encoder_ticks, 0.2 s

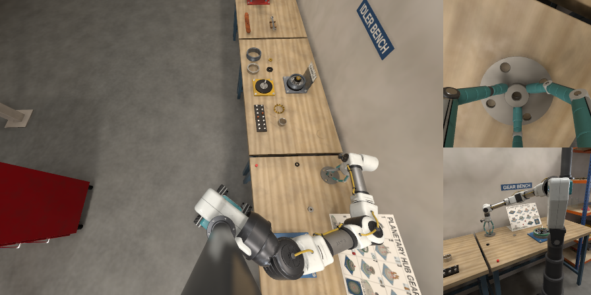R joints 68 45 -83 66 79 -75 82, 652 -422 17, 0 0 -100, 50 -87 0, 33, tips 0 -23 198, 19 11 199, -20 13 199. Torso joints 475. Base. Camera 22 25 1125, 29 22 -93, 60 -80 0
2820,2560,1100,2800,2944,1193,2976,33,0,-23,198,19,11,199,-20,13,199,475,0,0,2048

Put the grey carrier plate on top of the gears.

2827,2569,1103,2815,2947,1181,2981,18,0,10,186,-20,-11,180,20,-12,179,475,0,0,2048
